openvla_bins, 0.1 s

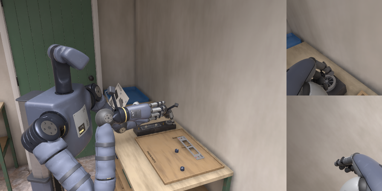R 28 36 948, 37 -19 91, 93 2 -37, 96, tips 15 -12 123, 21 106 124, 4 106 125, -13 107 122, -28 104 102. L 230 185 1700, 45 77 45, -1 51 -86, 51, tips 15 -3 124, 16 -94 126, 6 -43 74, -10 -40 66, -22 -39 60. Base. Camera 871, 0 -94 -35

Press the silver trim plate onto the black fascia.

128 128 128 128 128 128 255 128 128 128 128 128 128 128 128 128 128 128 128 128 128 128 135 134 109 146 143 131 109 128 126 127 128 131 123 128 128 128 128 128 128 128 128 128 128 128 128
